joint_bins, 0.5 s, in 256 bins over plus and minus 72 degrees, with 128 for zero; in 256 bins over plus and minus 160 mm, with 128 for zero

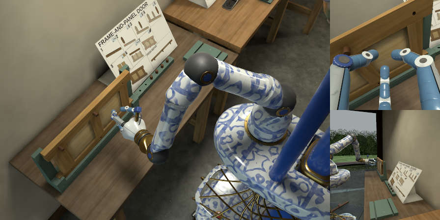R joints -44 51 18 110 71 -85 114, 537 280 222, 95 -23 -22, -31 -59 -74, 27, tips 0 -22 146, 18 10 146, -19 11 146. Torso joints 579. Base. Camera -23 717 1242, 35 -45 -82, -79 -62 0

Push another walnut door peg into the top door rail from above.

145 119 133 138 141 143 147 49 128 128 128 128 128 128 128 128 128 128 128 128 128
